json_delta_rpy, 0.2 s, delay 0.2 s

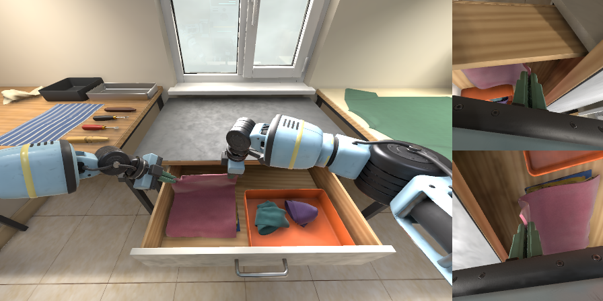R 593 -18 159, 11 13 -99, -99 0 -11, 3. L 583 204 143, 28 -52 -81, 94 -5 35, 3. Base. Head 0 43. Camera 241 0 612, 73 0 -68, 0 -100 0

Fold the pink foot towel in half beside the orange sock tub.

{"right": {"position": {"x": -7.9, "y": -0.4, "z": -2.4}, "rotation": {"roll": -0.4, "pitch": -0.1, "yaw": 0.0}, "grip": 0.00}, "left": {"position": {"x": -7.7, "y": 0.2, "z": -2.8}, "rotation": {"roll": 3.5, "pitch": -0.8, "yaw": -4.6}, "grip": 0.00}}
